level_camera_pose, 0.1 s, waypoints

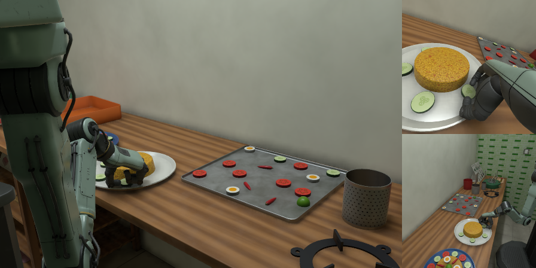R -249 540 1112, -12 96 25, 90 0 44, 20, tips 22 28 129, 23 82 131, 8 53 84, -13 49 75. Base. Camera 547, -1 33 95, 100 4 0
R438635528488596525590500544020t500500500i500500500m500500500r500500500 B500500500

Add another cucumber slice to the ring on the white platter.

R438635528487596524589500545023t500497500i500504500
